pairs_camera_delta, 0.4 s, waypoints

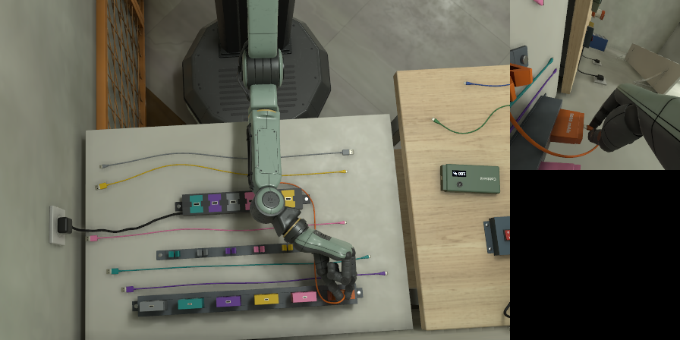R 198 278 1269, 22 97 6, 94 -19 -28, 0, tips 17 49 148, 22 66 150, 8 54 76, -14 51 67. Base. Camera 2269, 0 -20 -98

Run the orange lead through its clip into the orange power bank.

position x=+1 y=+2 z=-4 rotation rx=+0.0 ry=-0.1 rz=+0.0 thumb thumb_x=+4 thumb_y=+13 thumb_z=-5 index index_x=+2 index_y=-15 index_z=-6 middle middle_x=+0 middle_y=-1 middle_z=+0 ring ring_x=+0 ring_y=+0 ring_z=+0 | base forward=+0 left=+0 turn_left=+0.0
